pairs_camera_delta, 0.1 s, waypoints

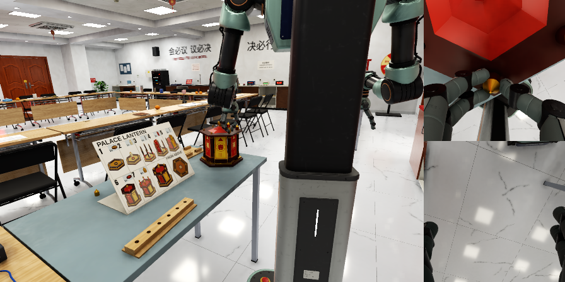R 726 -73 1182, 3 96 27, -98 -2 18, 126, tips 0 -75 146, 12 74 147, -12 74 147. L 95 -64 1257, -1 97 25, 94 -8 33, 8, tips 0 13 144, 12 -13 146, -12 -12 146. Base. Camera 1249, -3 -96 -28

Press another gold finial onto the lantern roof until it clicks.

R: position x=+0 y=-1 z=+0 rotation rx=+0.1 ry=+0.0 rz=+0.0 index index_x=+0 index_y=+0 index_z=+0 middle middle_x=+0 middle_y=+0 middle_z=+0 | L: position x=+0 y=+0 z=-1 rotation rx=-0.3 ry=-0.2 rz=+0.7 grip=-8 thumb thumb_x=+0 thumb_y=-19 thumb_z=-10 index index_x=+0 index_y=+17 index_z=-8 middle middle_x=+0 middle_y=+15 middle_z=-7 | base forward=+0 left=+0 turn_left=+0.0
